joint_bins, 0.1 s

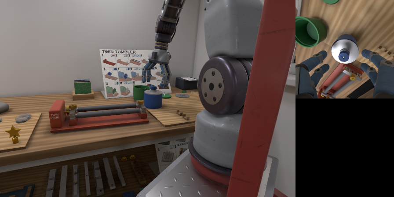R joints 36 17 116 12 48 134, 692 -241 129, 9 12 -99, -100 -3 -9, 80, tips 18 -48 147, 18 47 147, -18 47 147, -18 -47 147. Torso joints 382. Base. Camera 205 420 290, 60 -75 -28, -78 -63 3

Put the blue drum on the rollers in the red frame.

134 128 131 141 126 82 202 128 125 128 128 131 128 128 131 128 128 125 128 128 128 128 128
